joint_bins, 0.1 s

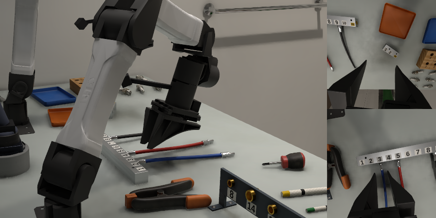R joints 34 33 82 82 82 27, 288 -94 860, -32 -4 -95, -9 100 -1, 30. L joints 12 7 89 84 91 10, 312 242 955, 0 2 -100, 4 100 2, 75. Camera -97 -1124 1278, 36 88 -30, 93 -37 2

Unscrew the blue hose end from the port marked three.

128 130 128 129 131 131 103 128 128 128 128 128 128 255
